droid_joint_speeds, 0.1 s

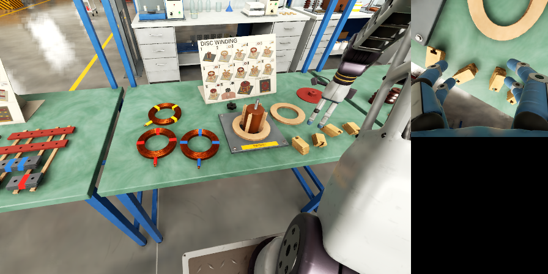R joints 39 35 95 0 50 12, 739 -370 945, 0 1 -100, 63 -78 -1, 103, tips 19 -63 147, 18 56 147, -18 56 147, -18 -56 147. Torso joints 402. Base. Camera 294 176 1374, 68 -12 -72, -17 -99 0

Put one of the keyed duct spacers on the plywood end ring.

[0.29, 0.27, -0.33, 0.01, 0.08, 0.43, 0.30, 0.000, 0.016, 0.000, 0.000, 0.018, 0.000, 0.000, 0.028, 0.000, 0.000, -0.028, 0.000, 0.000, 0.000, 0.000, 0.00]
